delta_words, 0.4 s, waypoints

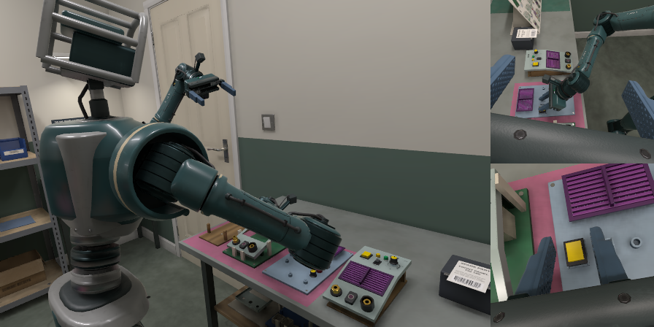R 134 478 936, 51 70 50, 70 0 -71, 36. L -90 6 1016, 58 43 -70, -81 19 -55, 110. Base. Camera 547, -2 22 97, 100 7 0

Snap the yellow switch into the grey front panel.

R left 2 down 30 away 2 tipaway 0 close 8 L down 1 B500500500
